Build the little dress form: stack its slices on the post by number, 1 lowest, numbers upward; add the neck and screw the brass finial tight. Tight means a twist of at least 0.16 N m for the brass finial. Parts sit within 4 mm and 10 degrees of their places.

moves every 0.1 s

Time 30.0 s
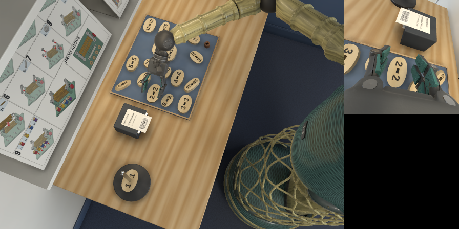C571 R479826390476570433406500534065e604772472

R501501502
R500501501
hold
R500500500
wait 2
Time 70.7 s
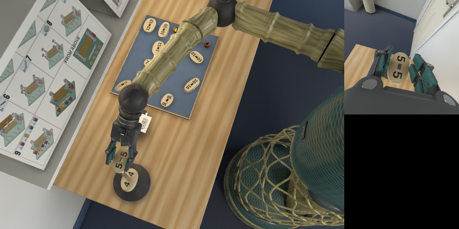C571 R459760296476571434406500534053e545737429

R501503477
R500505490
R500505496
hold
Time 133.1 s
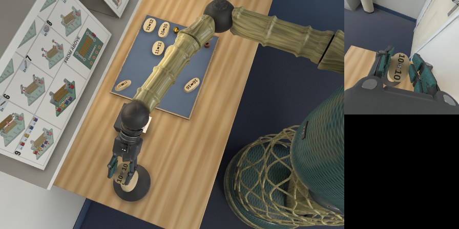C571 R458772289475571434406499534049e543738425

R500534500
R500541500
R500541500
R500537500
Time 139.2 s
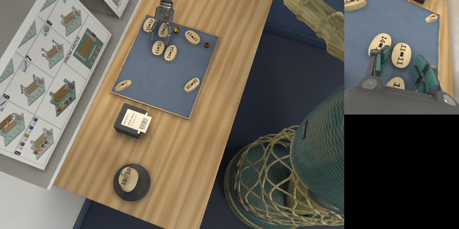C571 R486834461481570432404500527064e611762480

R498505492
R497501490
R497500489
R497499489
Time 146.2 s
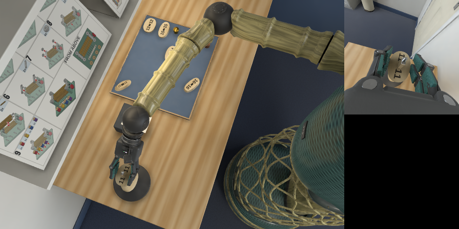C571 R458783290476571434406501534054e543742425

R500532500
R500523500
R500515500
R500508500
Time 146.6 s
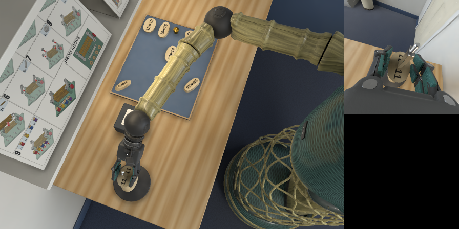C571 R458792290476571434406500535054e544747424

R500504500
hold
hold
R500501500
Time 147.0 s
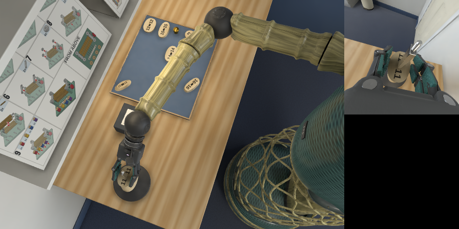C571 R458793290476571434406500535054e544747424

hold
R500501500500500500516
hold
hold
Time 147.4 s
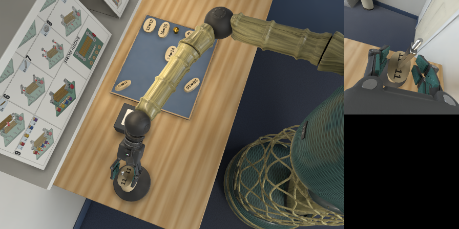C571 R458793290476571434406500535070e544748424

hold
R501498501
R504495510
R508490521
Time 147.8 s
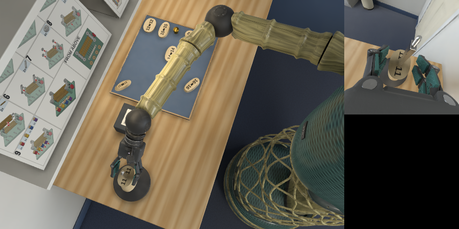C571 R459792293476571434406500535070e545747426

R512486532e516496529
R513485539e520497533
R512489545
R510494548
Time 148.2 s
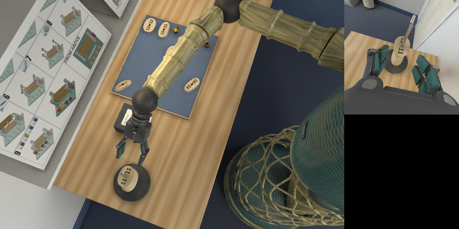C571 R465786310475571434406500535070e553745440

R508502551
R505508553
R503511554e529509529
R502512554e528510526
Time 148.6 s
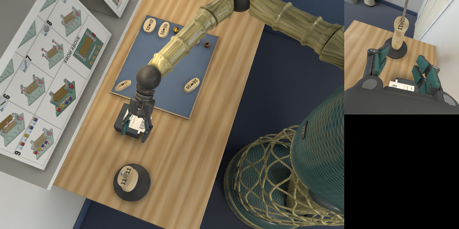C571 R467790333476571434406500535070e565746454

R502513554e528507525
R502513553e528507523
R502513553e527506521
R502513554e526506519
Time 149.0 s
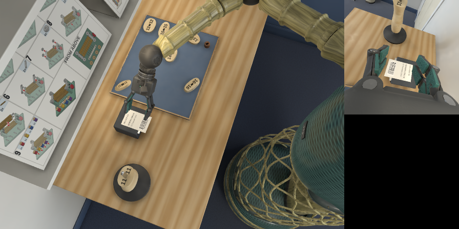C571 R468795356476571433406500535070e578749464

R501512553e525506517
R502512554e524504516
R502513554e524504515
R502512554e522504513
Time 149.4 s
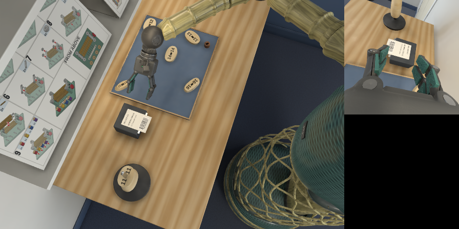C571 R468800380476570433406500535070e589752471

R502512553e520504511
R502513553e519503510
R502513553501500500500e518503509
R502512553
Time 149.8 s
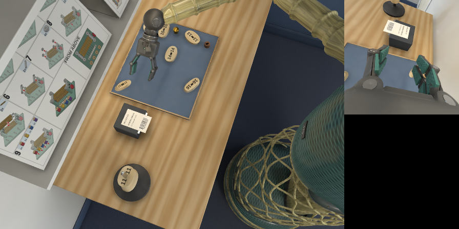C571 R469806403476571434406500534070e597753476

R502513553
R501512554
R502512554
R502512553
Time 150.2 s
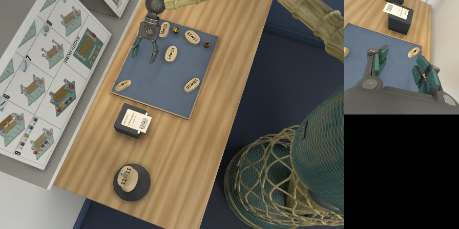C571 R470811427476571433406500534070e602754478

R502513552
R502513553
R502512553
R502512553e497505497
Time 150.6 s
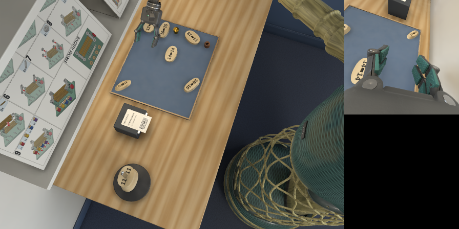C571 R471817450476570433406500534070e603755478

R502512552e494506495
R501513552
R501512551
R502511547
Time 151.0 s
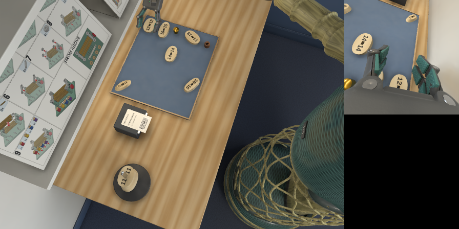C571 R472822473476570433406500534070e599757475

R501508536
R500506527
R500504516
R500502510
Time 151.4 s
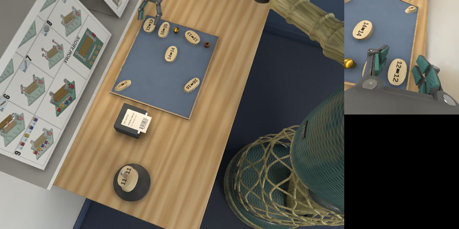C571 R472825484476570433406500535070e593757472

R500501506
R500500504
R500500502
R500500501
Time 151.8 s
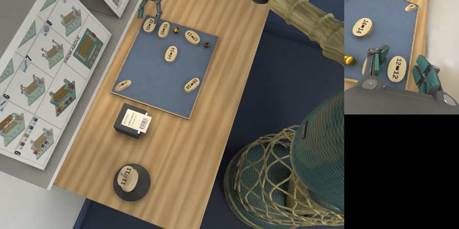C571 R472825486476571434406500535070e591757471

hold
hold
hold
R500507499
R500515498500499500500
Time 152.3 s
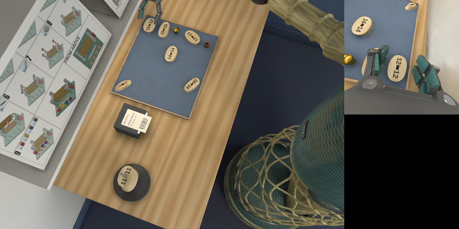C571 R472827486476571434406500534070e590757470

R500519497
R499517498
R500513499
R500507500
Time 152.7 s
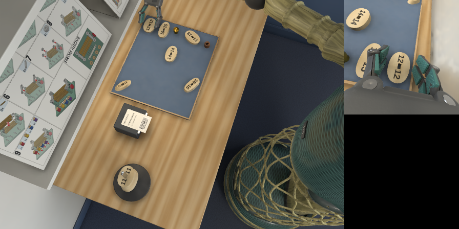C571 R472834485476571433406500534070e587760467

R500504499
R500502499
R500501499
hold
hold
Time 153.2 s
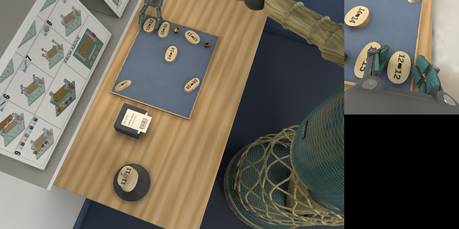C571 R472835485476571433406500534070e587761466

hold
R500499500500500500478
hold
hold
hold
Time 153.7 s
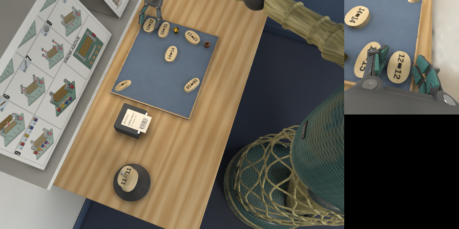C571 R472835485476571433406500534070e586761466

hold
hold
hold
hold
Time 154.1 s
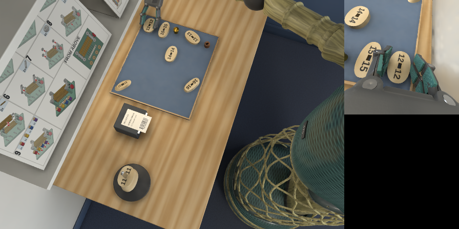C571 R472835485476571433406500534057e586761466

R500493499
R500482498
R500471492
R499463481
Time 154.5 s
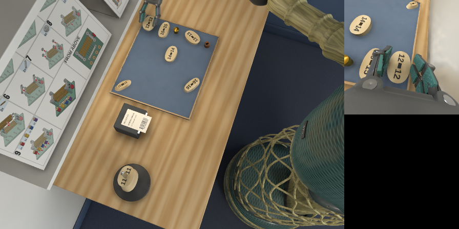C571 R472827483476571434406500534057e590758470

R498464468
R497472457
R497479451
R497481449
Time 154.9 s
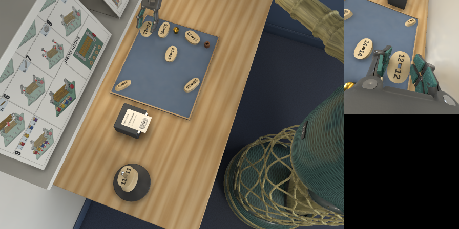C571 R471815465476571434406500534057e599754477

R497480448
R497481448
R496481448e504498502
R496481448
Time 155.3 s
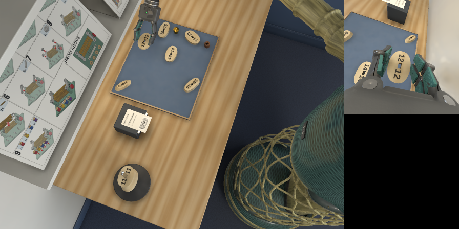C571 R469808443476571434406500534057e602752479

R496481448
R496481448
R497482448
R496481449e492498496
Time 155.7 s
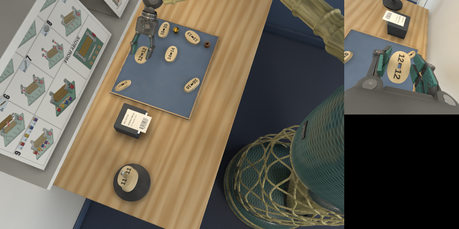C571 R468800421476571434406500534057e600750478

R496481449
R497482449
R497482449
R497481448
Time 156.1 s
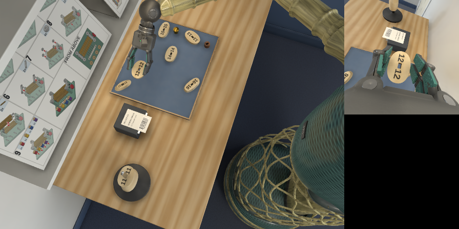C571 R466792399476571434406500534057e595748476

R496481449
R497481449e481497489
R497482449
R497482449
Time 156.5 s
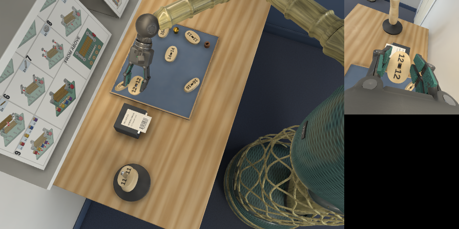C571 R465784377477571434406500534057e586745471

R496481449
R496481448
R497482448
R497482449
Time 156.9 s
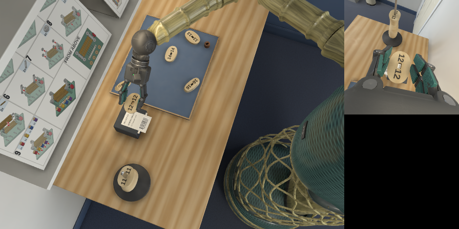C571 R463777354477571434406500534057e575741464

R497481449e475491480
R497481450e475493478
R497482449
R497481449
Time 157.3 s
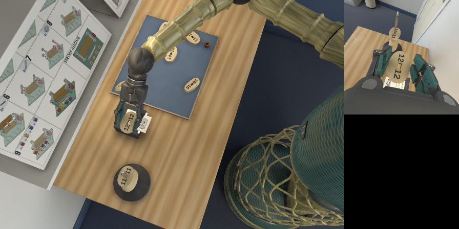C571 R462769333477571434406500534057e564737455

R497482449
R497483448
R497484448
R497487447e475492467
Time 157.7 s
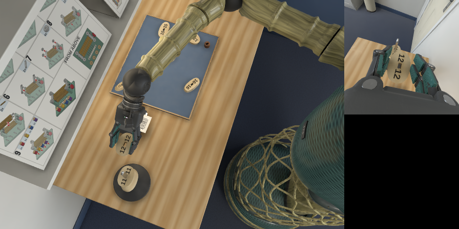C571 R460762310477571434406501534057e552731442

R497492449
R498497451
R498500461
R499503475
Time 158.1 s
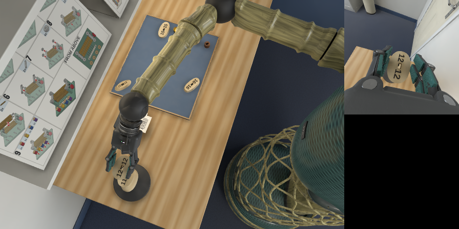C571 R459761292477571434406500534057e543728428

R499504488
R499504496
R499503499
hold
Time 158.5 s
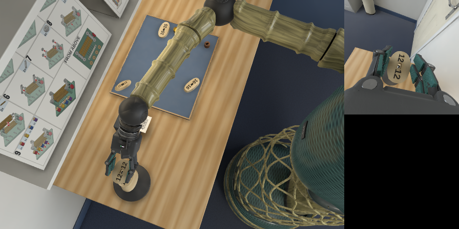C571 R459762290476571434406500534057e542729426

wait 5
R501500500
hold
hold
R500500500
hold
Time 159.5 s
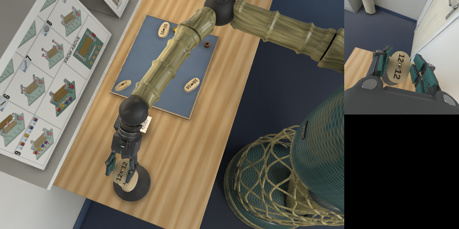C571 R459762290476571434406500534057e542729426

R499502500
R499506500
R499509499
R499511499
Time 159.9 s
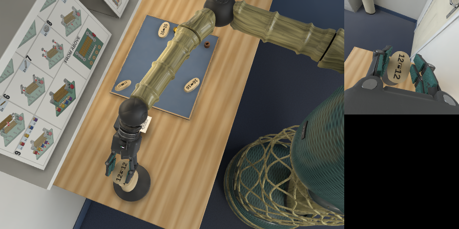C571 R458765290476571434406500534057e542730426

R500511499
R500509500
R500514500
R500524500
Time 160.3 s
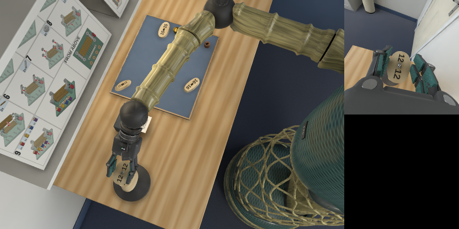C571 R458771290477571434406500534057e542733425

R500534500e503522500
R500539500
R500536500500501500500
R500525500
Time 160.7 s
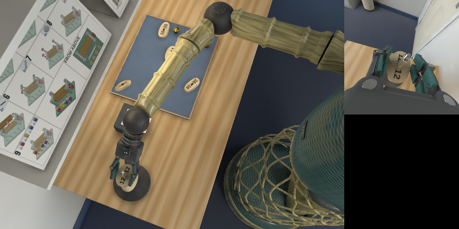C571 R458787290476571434406500534057e543742425

R500513500
R500507500
hold
R500501500
R500501500
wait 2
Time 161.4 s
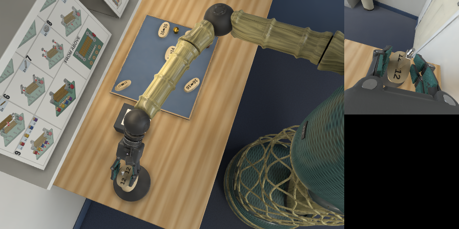C571 R458789290476571434406500534057e544743425

R500501500500500500511
hold
hold
hold
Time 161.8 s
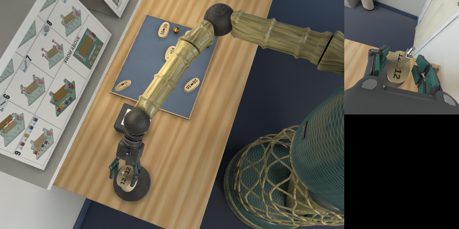C571 R458789290476571434406500534068e544744425

R502497505
R506493515
R510488526
R513485535
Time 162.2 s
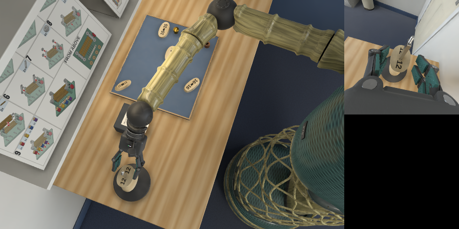C571 R461786298476571434406500535068e547742430

R515486540500502500500e522496535
R516491543500505500500e526495538
R517498546500509500500e530493541
R517504549500513500500e533494541
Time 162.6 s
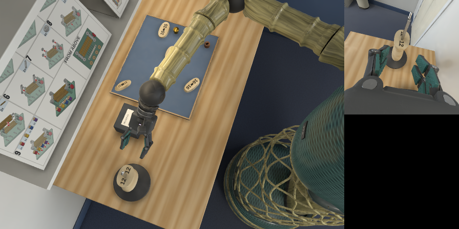C571 R468783317468571437410500544068e558739447

R518509549500515500500e535497539
R518513549500517500500e537500537
R518515549500518499500e538504534
R518514549500518499500e539506532
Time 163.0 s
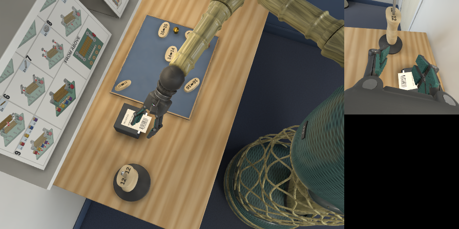C571 R476789339453571447425500566068e573739463

R518514549500518500500e540510529
R519515549500518500500e541511527
R518514549500518500500e540510524
R518514548500518500500e540512521
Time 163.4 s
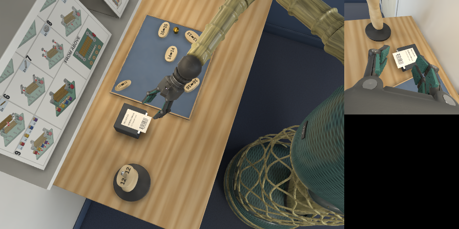C571 R484795360441570461445500584068e591743475

R518514549500518500500e540511519
R518514550501518500500e540509518
R518514549501518500500e538510515
R518514548500518500500e538509513
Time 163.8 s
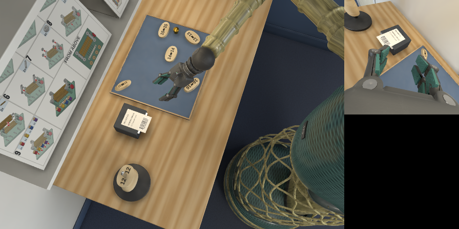C571 R492801382432571478469500595068e609748483

R518515549500518500500e537506512
R518514550500518500500e536503511
R519514549500518500500e534503509
R519514549500518500500e533502508
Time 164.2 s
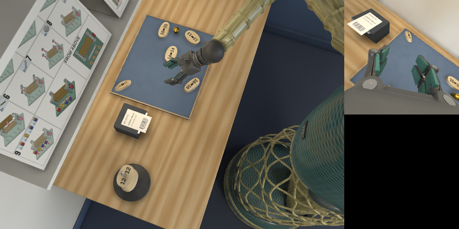C571 R500807403429570497496501600068e625750488

R519515549501518500500e531501507
R518515549501518499500e527500505
R518514549500519500500e527499505
R519514549500519500500e525498504
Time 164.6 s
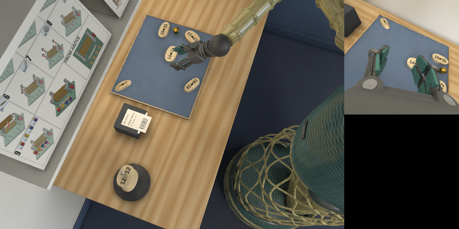C571 R508813425431571516523501597068e638749490

R520514549501518500500e525498504
R519513549501518500500e522498503
R519514549500518499500
R519514549500518500500
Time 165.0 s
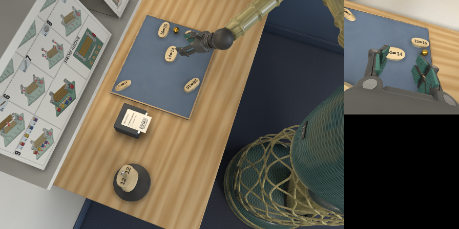C571 R517819446438571533548501588068e648748492

R519514547500518500500
R518513544501517500500
R515510538501514500500
R511508528500511499500e507501500
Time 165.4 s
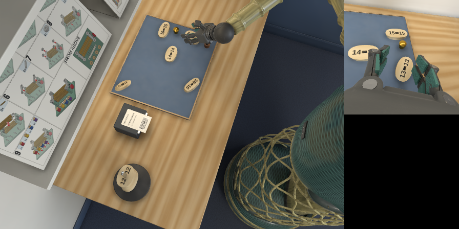C571 R524824465447570547567500575068e654746493

R507505518500507499500
R505503512500505500500
R503501507501503500500
R502501504500502500500
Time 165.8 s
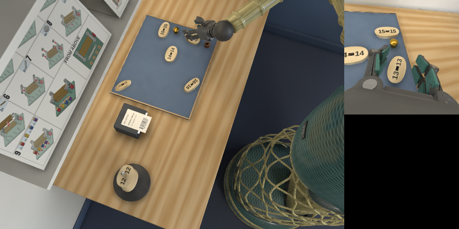C571 R526826469450571550571500570068e656746493

R501500502500502500500
R500500502
R500500500
hold
hold
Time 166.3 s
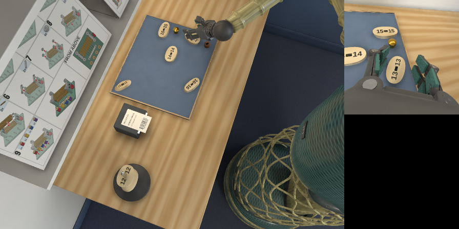C571 R526826470451571551572500569068e656746493

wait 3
R500499499
hold
hold
R499507498
R498515496500501500500
R499519497
